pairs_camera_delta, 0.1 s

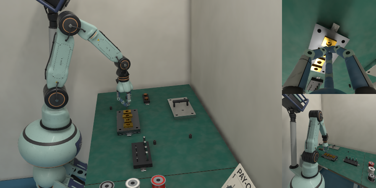R -85 58 1620, 7 90 43, 100 -5 -4, 0, tips 0 -7 146, 7 4 146, -7 4 146. Base. Camera 817, -7 -90 -42

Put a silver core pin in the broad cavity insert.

position x=+1 y=+14 z=+6 rotation rx=+0.4 ry=+0.0 rz=+0.0 thumb thumb_x=+0 thumb_y=+11 thumb_z=-6 index index_x=-14 index_y=-6 index_z=-8 middle middle_x=+13 middle_y=-7 middle_z=-9 | base forward=+0 left=+0 turn_left=+0.0
